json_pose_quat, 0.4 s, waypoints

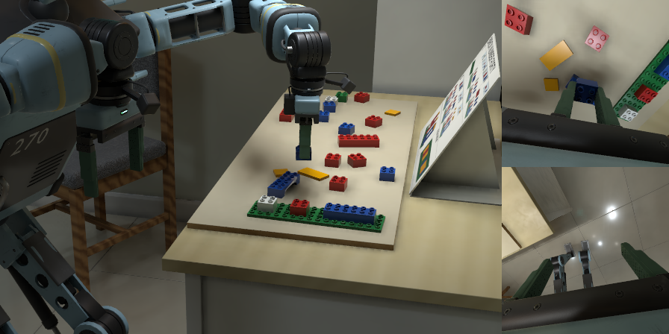R 393 -180 972, 0 0 -100, 0 -100 0, 110. L 512 308 877, -2 0 -100, 41 -91 0, 30. Base. Camera 1089 -1126 1436, -41 84 -36, 90 44 0
{"right": {"position": [0.393, -0.180, 0.972], "rotation": [0.000, 1.000, 0.000, 0.000], "gripper": 0.110}, "left": {"position": [0.512, 0.308, 0.877], "rotation": [0.000, -0.978, -0.210, 0.008], "gripper": 0.030}, "base": [0.000, 0.000, 0.000]}

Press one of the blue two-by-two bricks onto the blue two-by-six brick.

{"left": {"position": [0.597, 0.215, 0.871], "rotation": [0.001, -0.993, -0.114, 0.005], "gripper": 0.000}}
